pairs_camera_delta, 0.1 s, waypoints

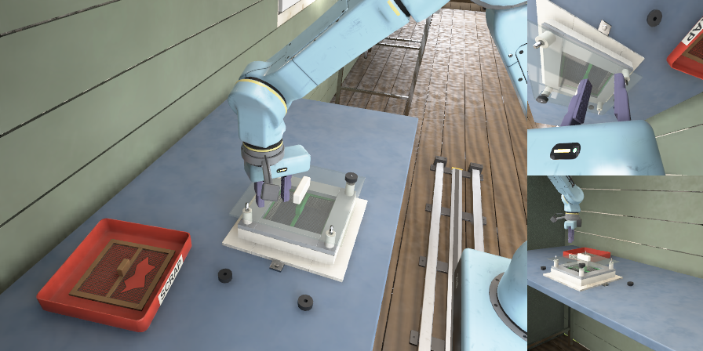R -1 41 687, 1 81 58, -94 20 -26, 35. Base. Camera 585, 0 -81 -58

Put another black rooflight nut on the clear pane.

position x=-41 y=+26 z=-24 rotation rx=-0.4 ry=-20.9 rz=-14.6 | base forward=+0 left=+0 turn_left=+0.0
